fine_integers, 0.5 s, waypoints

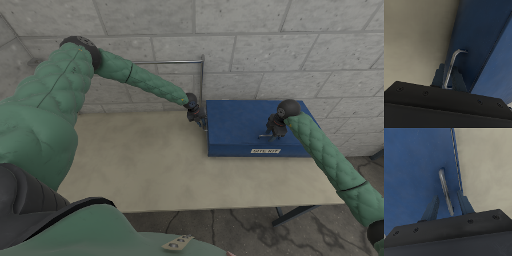R 782 -176 173, 8 4 -100, -94 -34 -9, 44. L 807 204 94, 13 -36 -92, 31 -87 38, 19. Base. Head 20 49. Camera 140 28 858, 61 23 -76, 34 -94 0
78156,-17589,17310,-25094,17630,-660,4400,80733,20447,9359,27132,4770,977,1908,0,0,0,3506,8511

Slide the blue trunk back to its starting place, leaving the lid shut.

78233,-17900,16778,-25098,17628,-644,42,80757,20247,8872,27156,4770,949,0,3,0,-5,3501,8509
